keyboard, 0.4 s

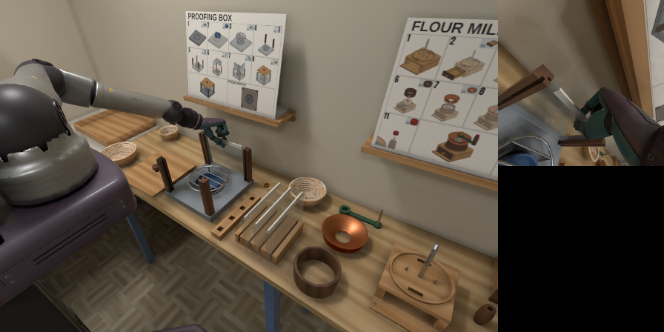R -131 537 895, 42 89 -15, 64 -17 75, 0, tips 15 39 124, 17 53 126, 6 45 63, -10 42 56, -22 42 51. Base. Camera 702, -4 59 81, 100 6 0

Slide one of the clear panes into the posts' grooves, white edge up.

> f3 s1
